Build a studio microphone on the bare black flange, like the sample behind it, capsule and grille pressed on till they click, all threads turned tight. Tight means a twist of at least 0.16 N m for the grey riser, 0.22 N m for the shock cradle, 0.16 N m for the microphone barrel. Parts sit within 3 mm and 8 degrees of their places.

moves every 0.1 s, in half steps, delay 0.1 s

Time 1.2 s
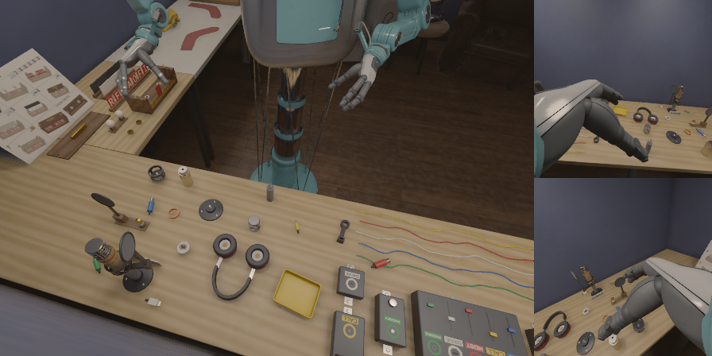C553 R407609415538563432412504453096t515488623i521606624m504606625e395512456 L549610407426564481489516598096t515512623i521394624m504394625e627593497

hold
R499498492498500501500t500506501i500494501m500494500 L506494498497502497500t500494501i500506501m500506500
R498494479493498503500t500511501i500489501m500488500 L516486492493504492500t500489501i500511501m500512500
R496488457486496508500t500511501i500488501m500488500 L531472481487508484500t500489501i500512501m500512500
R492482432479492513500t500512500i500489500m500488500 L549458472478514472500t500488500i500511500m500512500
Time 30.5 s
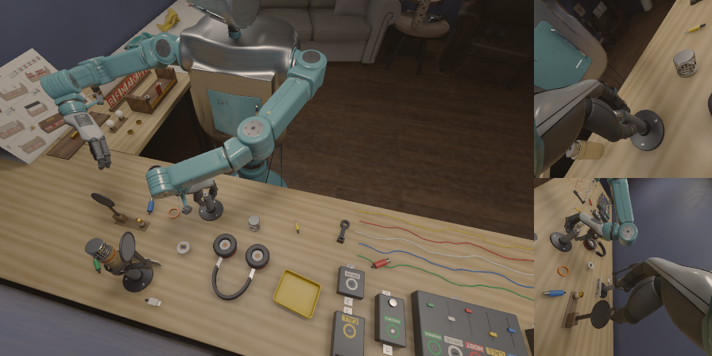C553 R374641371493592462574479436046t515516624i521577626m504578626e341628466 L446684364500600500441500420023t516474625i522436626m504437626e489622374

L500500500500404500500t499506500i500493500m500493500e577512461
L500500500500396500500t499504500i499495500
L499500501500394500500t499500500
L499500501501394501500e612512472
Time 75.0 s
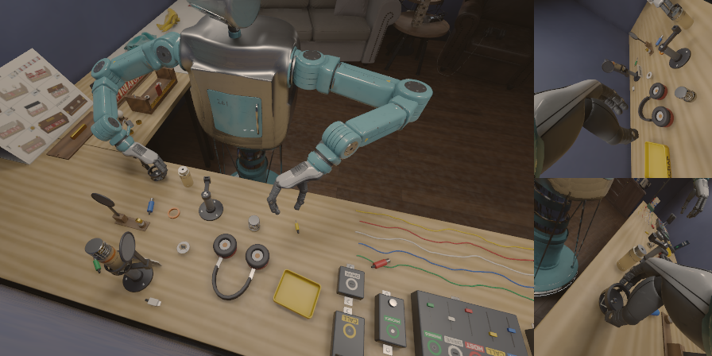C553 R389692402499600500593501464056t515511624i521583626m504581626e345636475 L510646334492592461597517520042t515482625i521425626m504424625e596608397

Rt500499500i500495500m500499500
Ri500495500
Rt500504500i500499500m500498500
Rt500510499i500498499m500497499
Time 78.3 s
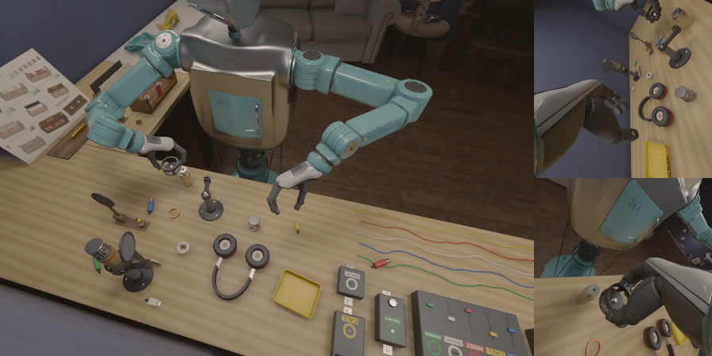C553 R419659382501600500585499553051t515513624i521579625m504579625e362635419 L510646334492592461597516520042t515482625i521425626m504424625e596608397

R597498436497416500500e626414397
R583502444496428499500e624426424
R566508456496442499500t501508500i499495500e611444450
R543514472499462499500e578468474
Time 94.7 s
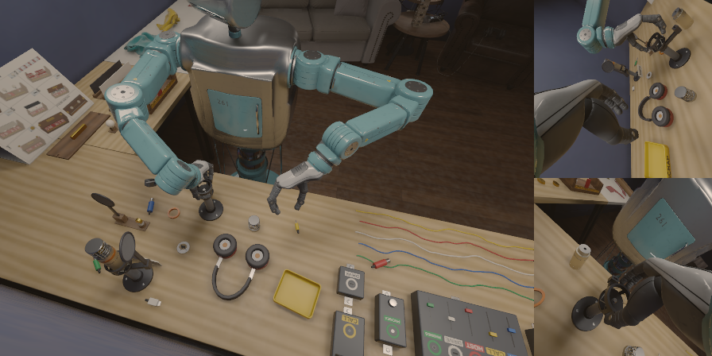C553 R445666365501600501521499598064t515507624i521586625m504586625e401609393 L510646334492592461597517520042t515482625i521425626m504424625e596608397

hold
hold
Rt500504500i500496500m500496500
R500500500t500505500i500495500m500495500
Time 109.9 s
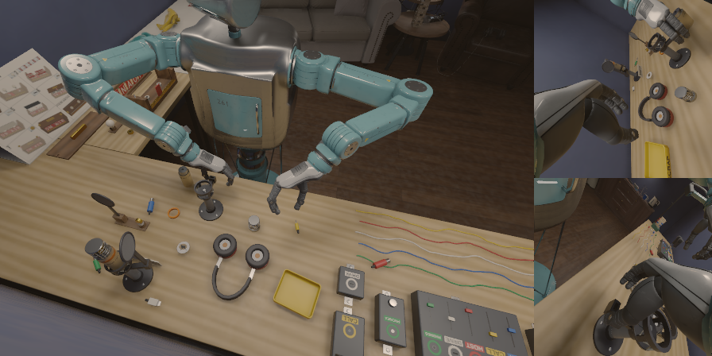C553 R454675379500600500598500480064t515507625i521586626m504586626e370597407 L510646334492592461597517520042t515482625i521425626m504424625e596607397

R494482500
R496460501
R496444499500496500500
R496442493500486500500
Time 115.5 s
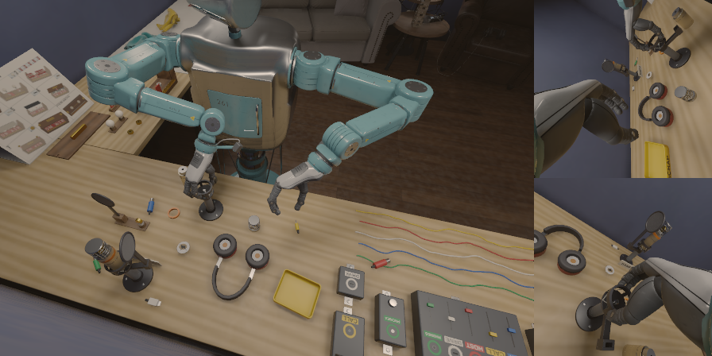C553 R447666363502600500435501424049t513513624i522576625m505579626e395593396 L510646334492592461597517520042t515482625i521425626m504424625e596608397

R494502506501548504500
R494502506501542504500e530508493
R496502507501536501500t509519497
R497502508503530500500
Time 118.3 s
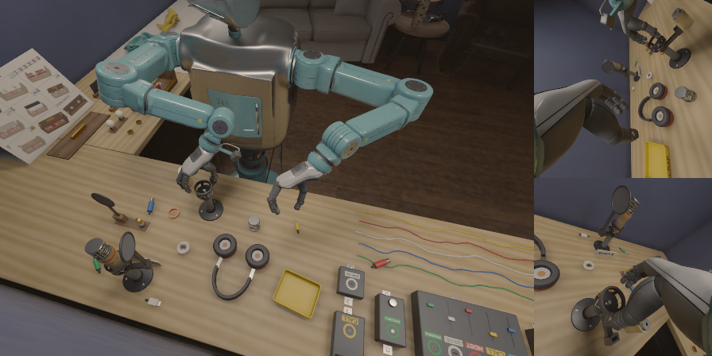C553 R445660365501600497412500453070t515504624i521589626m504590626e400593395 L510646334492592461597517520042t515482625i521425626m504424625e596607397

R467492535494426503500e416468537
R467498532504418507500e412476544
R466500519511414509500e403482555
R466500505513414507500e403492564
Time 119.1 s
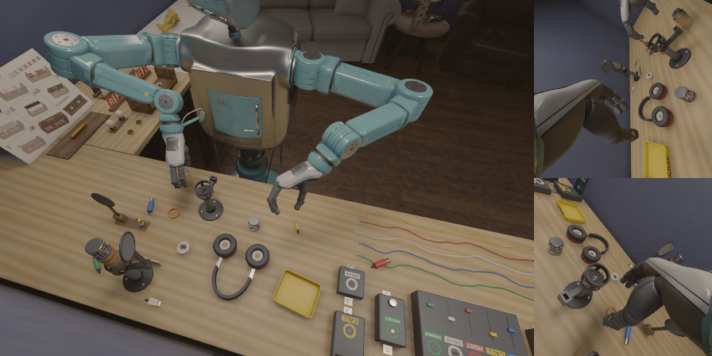C553 R430658372500600500508500400070t515504624i521590625m504590626e362586418 L510646334492592461597517520042t515482625i521425626m504424625e596608397

R451518550500418500500
R460524562499428499500e445532587
R477532570499446499500e460540567 Le499494499
R489540572500462500500e473542549
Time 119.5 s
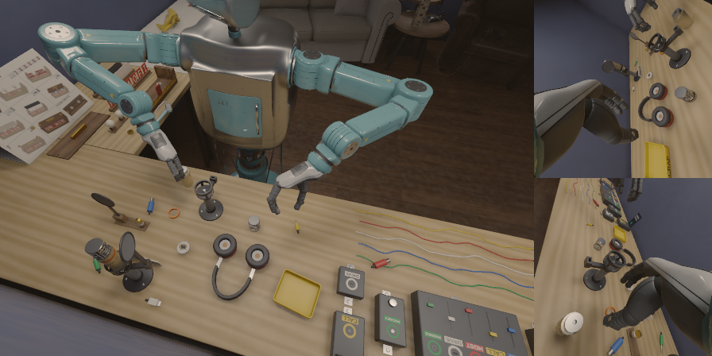C553 R420662381500600500562500422070t515504624i521590625m504590626e347591438 L510646334492592461597517520042t515482625i521425626m504424625e596607397

R501538558501480501500e481542532 Le499506499
R507526538e487530518
R505512520
R501506507
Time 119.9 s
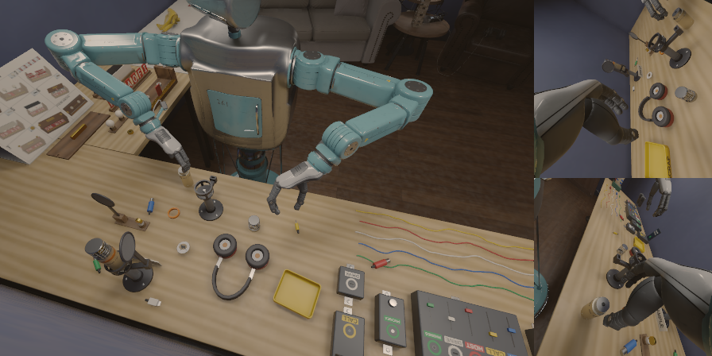C553 R420669393501600500575499434070t515504624i521590625m504590626e342599446 L510646334492592461597517520042t515482625i521425626m504424625e596608397

hold
hold
R500516500t500502500i500499500m500498500
R500532500t500505500i500495500m500495500
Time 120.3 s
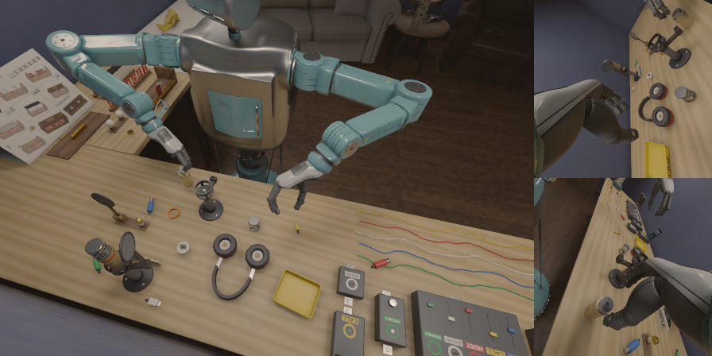C553 R420669394500600500575500433070t515504624i521590625m504590626e342599446 L510646334492592461597517520042t515482625i521425626m504424625e596608397

R500552500t500505500
R500564500t500505500i500496500m500495500
R500560500t500502500i500499500m500499499
R500548500500498500500t500508500i500495500m500497499
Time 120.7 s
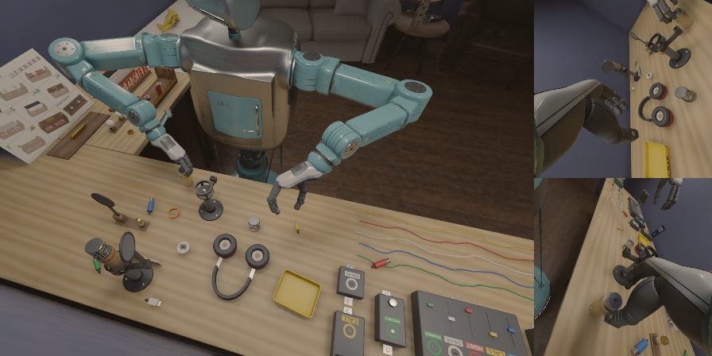C553 R420679394500600500575500433060t515509624i521585625m504585626e343605444 L510646334492592461597517520042t515482625i521425626m504424625e596608397

R500530500t500501500i500499500m500499500
R500518500t500508500i500495500m500496500
Rt500498500i500501500m499500500
R500502500i500501500
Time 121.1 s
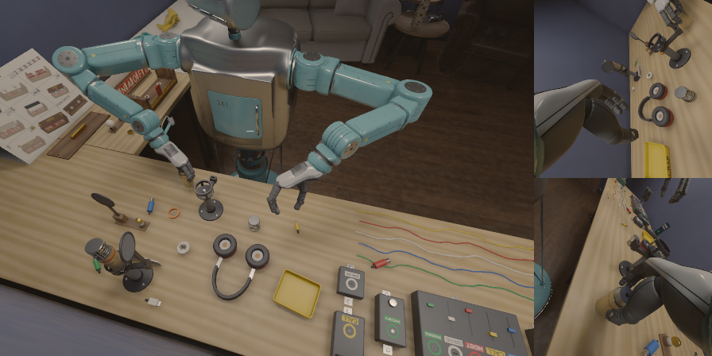C553 R420687394500600500575500434053t515514624i521582626m504582625e343609442 L510646334492592461597517520042t515482625i521425626m504424625e596608397

Rm500501500
hold
Rt500503500i500497500m500497500
Rt500505500i500495500m500495500
Rt500505500i500495500m500495500
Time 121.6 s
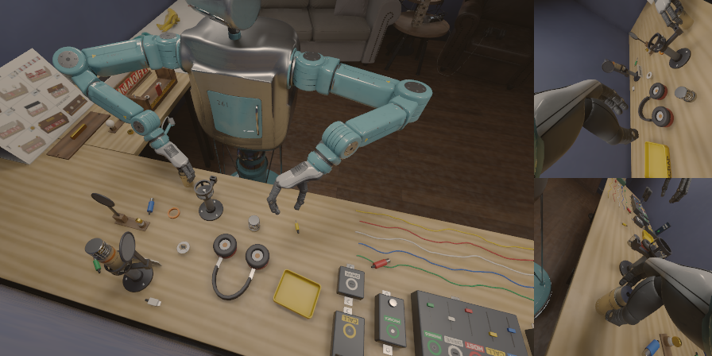C553 R420687394500600500575500434054t515512624i521582626m504582625e343610442 L510646334492592461597517520042t515482625i521425626m504424625e596608397

Rt500504500i500495500m500495500
Rt500504500i500495500m500495500
Rt500504500i500495500m500495500
Rt500504500i500494500m500495500
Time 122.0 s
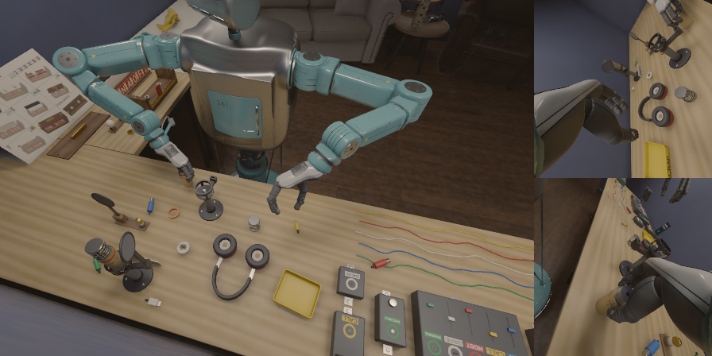C553 R420687394500600500575500434042t516518625i521575626m504575625e343609442 L510646334492592461597517520042t515482625i521425626m504424625e596608397

Rt500499500i500494500m500495500
Ri500494500m500495500
Rt500502500i500499500m500501500
Rt500509499i500498499m500501500
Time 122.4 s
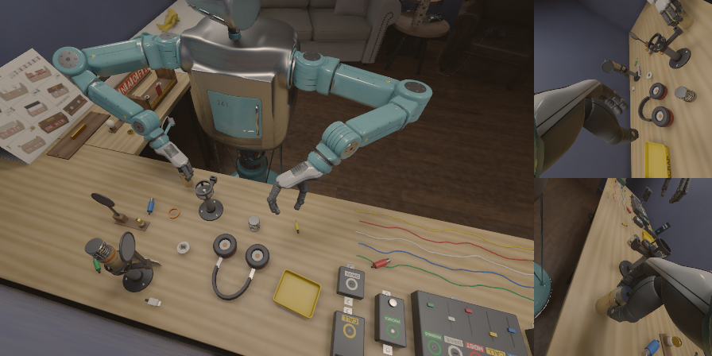C553 R420687394500600500575500434036t515518625i521569626m504569625e343609442 L510646334492592461597517520042t515482625i521425626m504424625e596608397

Rt501514498i500495498m500498499
R500498500t501514497i500493498
R500486500i500492498
R500470500i499491498m500495499
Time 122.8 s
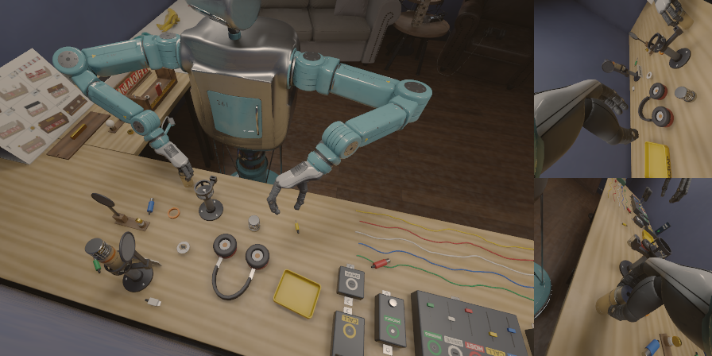C553 R420687394500600500575500434034t515521624i521570625m504570625e343609442 L510646334492592461597517520042t515482625i521425626m504424625e596608397

R500462500
R500464500
R500476500
hold
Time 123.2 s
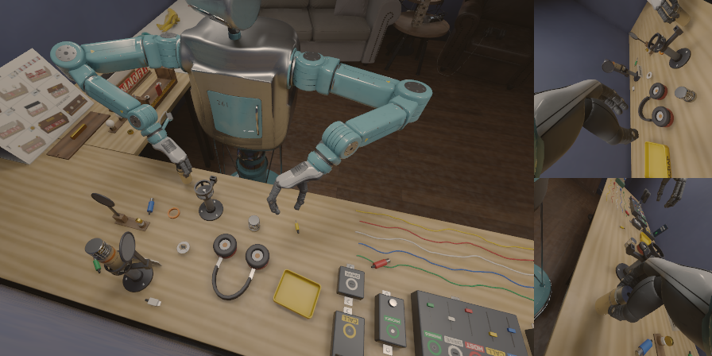C553 R420680394500600500575500434033t515521624i521569625m504570625e343606444 L510646334492592461597517520042t515482625i521425626m504424625e596608397

hold
hold
R500486494e503486497
R497470486e501472499
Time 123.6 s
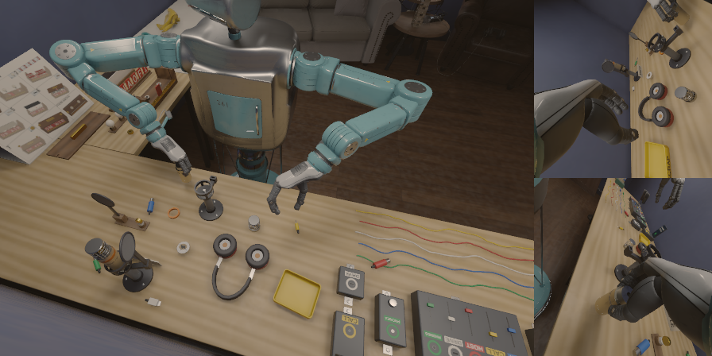C553 R420679394500600500575500434033t515521624i521569625m504570625e342605444 L510646334492592461597517520042t515482625i521425626m504424625e596608397

R495444474
R492424466
R493404462500494500500
R500394469500484500500
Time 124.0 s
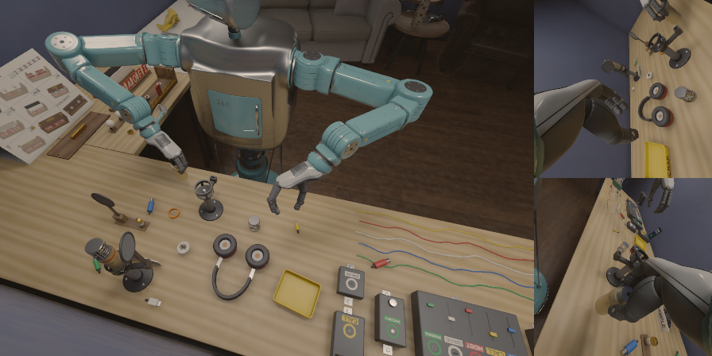C553 R418669390500600500575500434033t516521624i521569625m504570625e343598444 L510646334492592461597517520042t515482625i521425626m504424625e596608397

R517398483500468500500
R534410495500450500500
R547432496499432499500
R552454488500418497500e536498423
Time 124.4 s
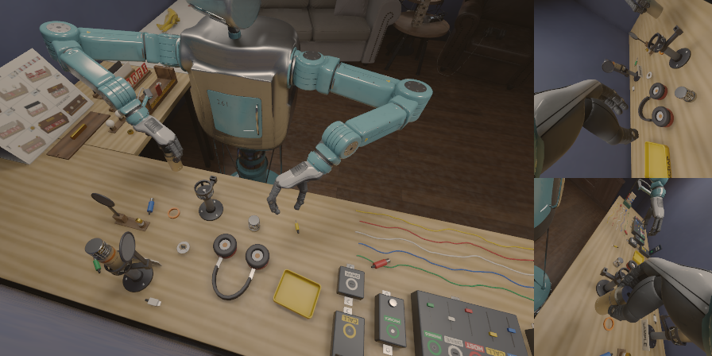C553 R421648385500600500588500452033t516521624i521569625m504570625e346590441 L510646334492592461597517520042t515482625i521425626m504424625e596608397

R553478471500410497500e554510397
R551492455499408499500e571516389
R549498447499408499500e589524385
R547498445499410499500e602522395
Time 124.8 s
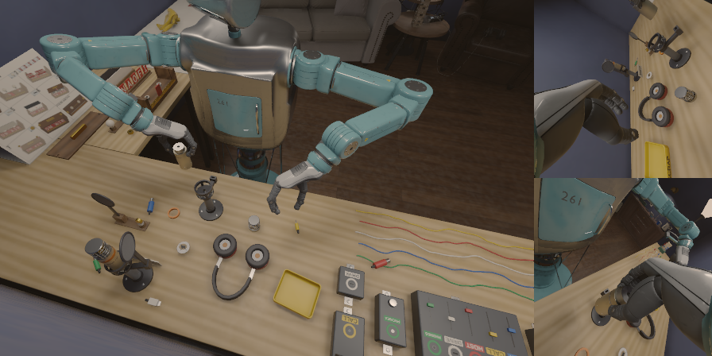C553 R432642380501600500599499514033t516521624i521569625m504570625e357591422 L510646334492592461597516520042t515482625i521425626m504424625e596607397

R544498448497414500500e613518407
R542496451496420499500e615512424
R533504462496436499500e600510445
R523514472497454500500e575510466
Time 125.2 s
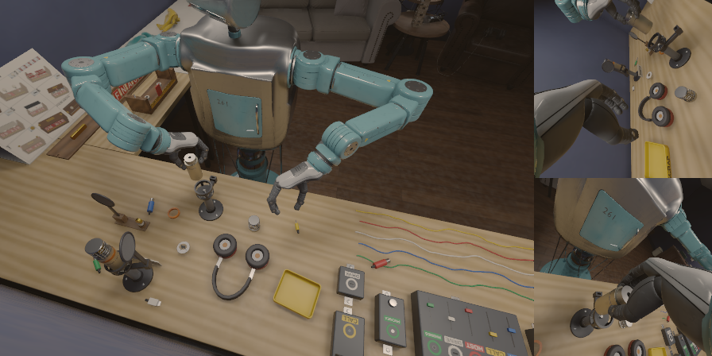C553 R442641369503600500572498570033t516521624i521569625m504570625e380596401 L510646334492592461597516520042t515482625i521425626m504424625e596608397

R510526485497474503500e543510484
R503536494499490501500e516514493
R500538497
R499536499
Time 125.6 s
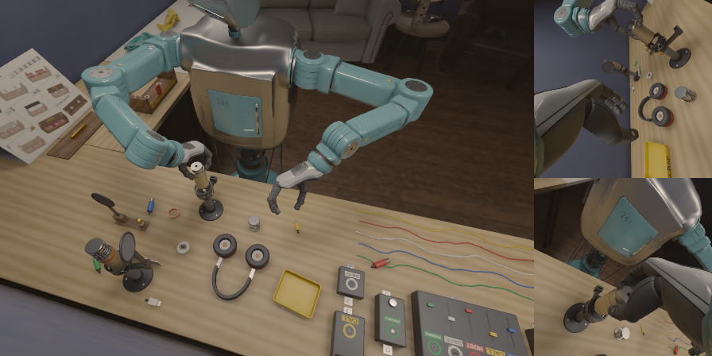C553 R445647365503600500554498584033t516521624i521569625m504570625e391598397 L510646334492592461597517520042t515482625i521425626m504424625e596607397

R499526499
R500516500
hold
hold
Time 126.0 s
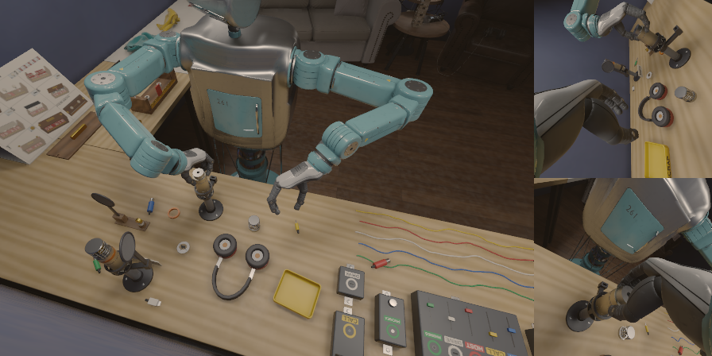C553 R445653365503600500554498584033t516521624i521569625m504570625e390602396 L510646334492592461597517520042t515482625i521425626m504424625e596607397

hold
hold
hold
R499498501
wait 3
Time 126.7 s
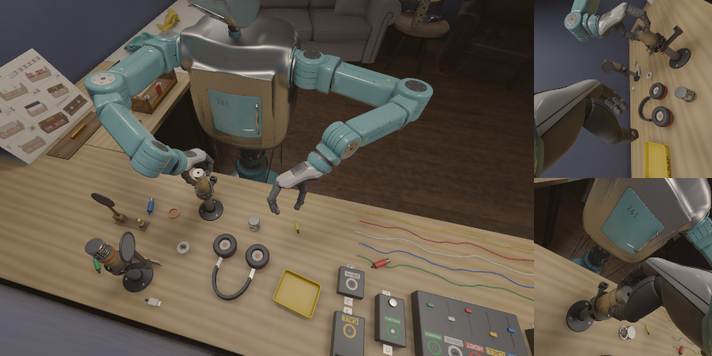C553 R445653365503600500554499584033t516521624i521569625m504570625e390602396 L510646334492592461597517520042t515482625i521425626m504424625e596607397

R501498499
hold
hold
R500498500
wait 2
R500502500
R500508500
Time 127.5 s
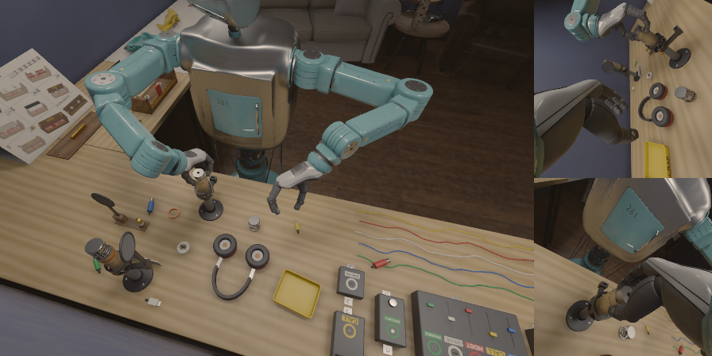C553 R445653365503600500554499584033t516521624i521569625m504570625e390602396 L510646334492592461597517520042t515482625i521425626m504424625e596607397

R500510500
R500510500t500512498m501495498
hold
hold
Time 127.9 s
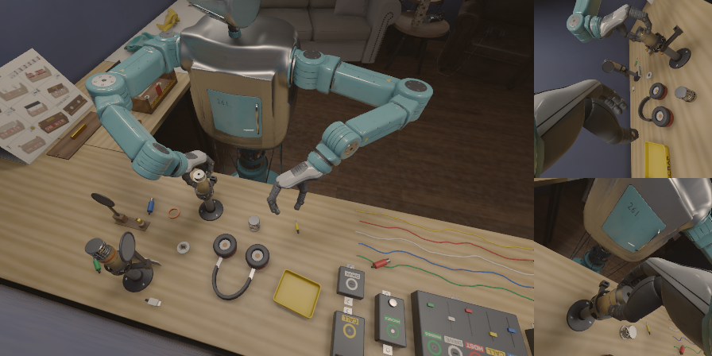C553 R445655365503600500554499584033t515521624i521569625m504570625e390603396 L510646334492592461597517520042t515482625i521425626m504424625e596607397

hold
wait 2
R500500500500520500500t500516497i500490498m500494498
R500500500500542500500e459496515
R500500500500568500500
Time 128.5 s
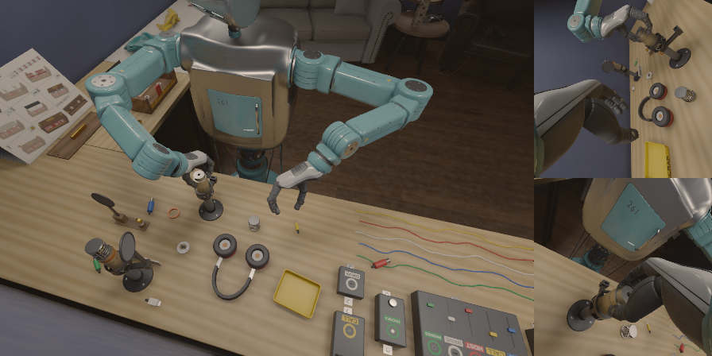C553 R445655365502600500558499581033t515521624i521569625m504569625e389603397 L510646334492592461597517520042t515482625i521425626m504424625e596607397

R503500500500590500500e423484539
R501500499500600500500
R501500499499602499500e430466549
R501500499499602499500t502516497e449444547
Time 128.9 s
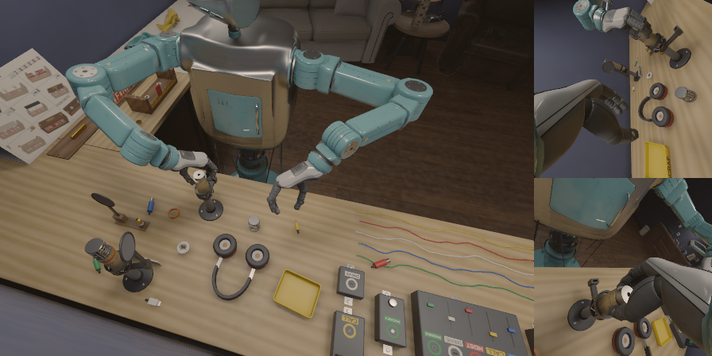C553 R446655365501600498594500535033t514521624i521569625m504570625e374600404 L510646334492592461597517520042t515482625i521425626m504424625e596607397

R501500499500598497500
R501500499500582497500
R501500499500566500500e520412520
R503500497500558500500e554388515
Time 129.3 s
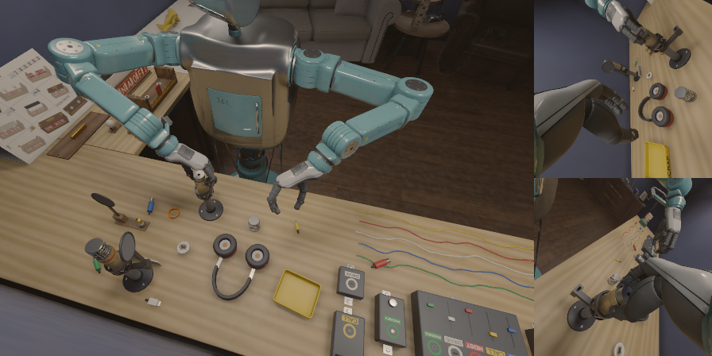C553 R446655365500600497594499467033t514521624i522569626m504570625e367587412 L510646335492592461597517520042t515482625i521425626m504424625e596607397

R500500497500554500500
R499500499500546500500t503517497e578406514
R500500500501542499500e542458506
R500500500501540499500
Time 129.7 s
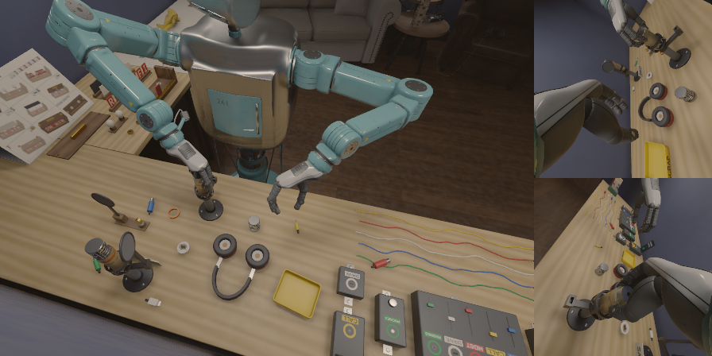C553 R446655364499600497575499434033t515521624i522569626m504569625e381565415 L510646334492592461597517520042t515482625i521425626m504424625e596607397

R499500499500540500500e475532491
R499500499500542500500
R500500497500562500500
R500500497500586500500i499489497
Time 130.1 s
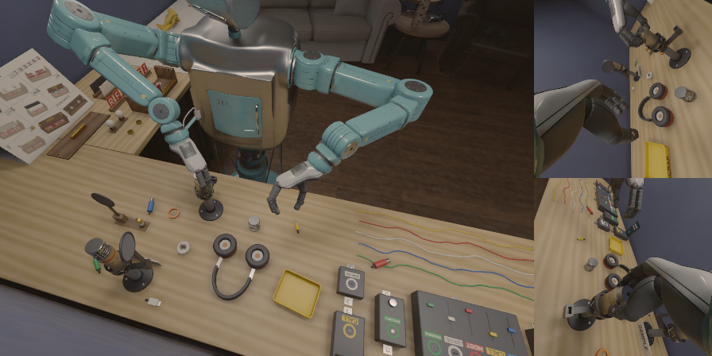C553 R446655364498600498553499415033t515522625i522569626m504570625e379568414 L510646334492592461597517520042t515482625i521425626m504424625e596608397

R500500497500600500500
R500502497500604500500e554532453
R497500497500604500500
R496500499500602500500
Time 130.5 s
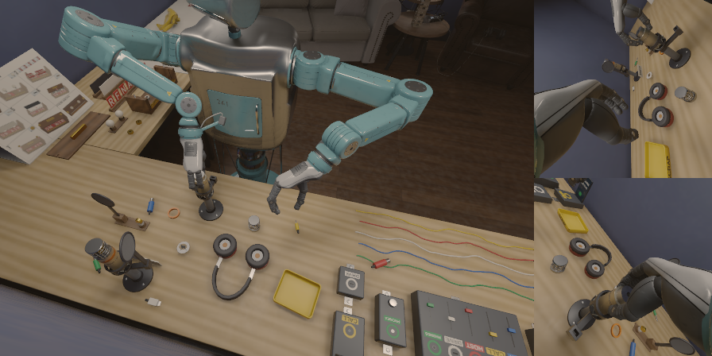C553 R446655364498600500488499401033t515521625i521569625m504570625e388572407 L510646334492592461597517520042t515482625i521425626m504424625e596608397

R497500500499602501500
R499500499499602501500e570534468
R499500499500602500500e546566464
R497500500500598500500e526594464
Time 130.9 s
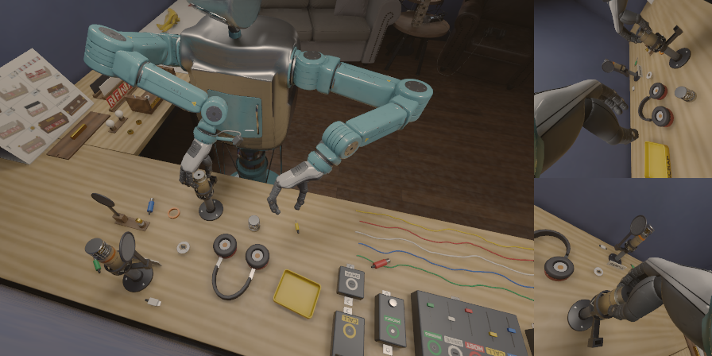C553 R446655363498600501424499435033t515521625i521569625m504569625e403577400 L510646334492592461597517520042t515482625i521425626m504424625e596608397

R497500500501564501500e510574476
R499500501501524501500
R499500501499504501500
hold
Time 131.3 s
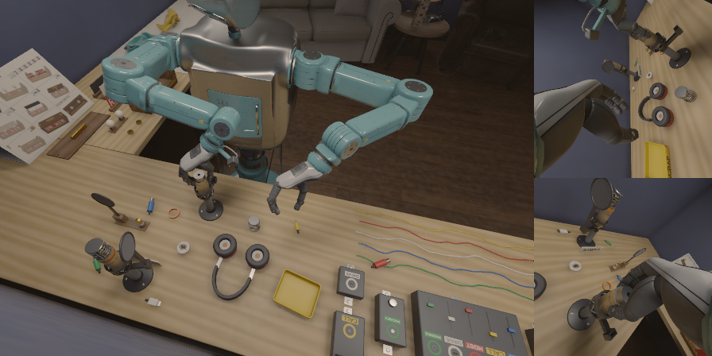C553 R445655363499600503403500478033t515521625i521569625m504569625e406591394 L510646334492592461597517520042t515482625i521425626m504424625e596608397

R500500500
R500502500t502513497i499491498m500495498
Rt501505499i500497499m500498499
R500502500500498500500t500499500i500501500m500501500e493512499
R500502500500490500500t500499500i500501500
